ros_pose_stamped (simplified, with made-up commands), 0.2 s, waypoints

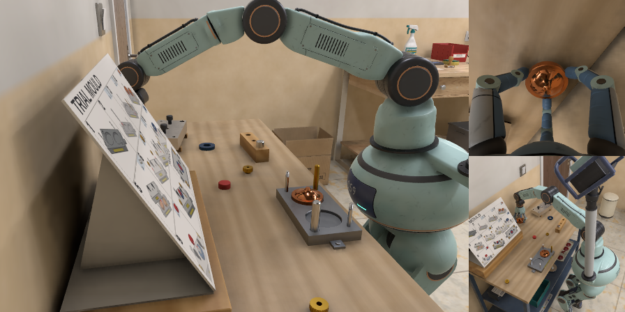R 650 -138 17, 7 0 -100, 99 -8 7, 64, tips 0 -40 146, 35 20 146, -35 20 146. Base. Camera 562 871 428, -17 -92 -36, -98 18 0
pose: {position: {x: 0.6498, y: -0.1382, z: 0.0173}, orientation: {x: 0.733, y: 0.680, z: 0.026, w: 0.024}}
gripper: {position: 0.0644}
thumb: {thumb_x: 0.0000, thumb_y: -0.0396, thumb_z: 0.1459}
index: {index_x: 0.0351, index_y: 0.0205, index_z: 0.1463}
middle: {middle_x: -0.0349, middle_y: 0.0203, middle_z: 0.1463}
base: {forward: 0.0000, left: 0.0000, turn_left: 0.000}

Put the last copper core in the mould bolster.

pose: {position: {x: 0.6488, y: -0.1394, z: 0.0241}, orientation: {x: 0.733, y: 0.680, z: 0.027, w: 0.025}}
gripper: {position: 0.0494}
thumb: {thumb_x: 0.0000, thumb_y: -0.0077, thumb_z: 0.1334}
index: {index_x: -0.0038, index_y: -0.0023, index_z: 0.1256}
middle: {middle_x: 0.0039, middle_y: -0.0022, middle_z: 0.1256}
base: {forward: 0.0000, left: -0.0001, turn_left: 0.000}
